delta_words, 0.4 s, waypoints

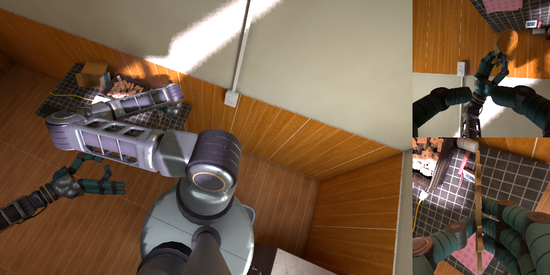R -258 1147 641, -32 90 29, 94 34 0, 1, tips 0 -22 231, 37 9 233, 0 8 234, -37 8 234. L -493 1026 270, 67 39 63, -70 4 71, 30, tips 0 31 208, 37 -164 207, 0 -27 210, -37 -164 207. Camera 1362, 0 93 37, 100 0 0

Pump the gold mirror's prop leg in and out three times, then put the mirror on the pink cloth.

R left 21 up 36 near 27 tipnear 9 cw 15 tipright 2 close 1t500522490i500490495m500486494r500488494 L right 2 down 9 away 6 tipaway 1 ccw 6 tipright 5 close 1t500500500i500500500m500500500r500500500
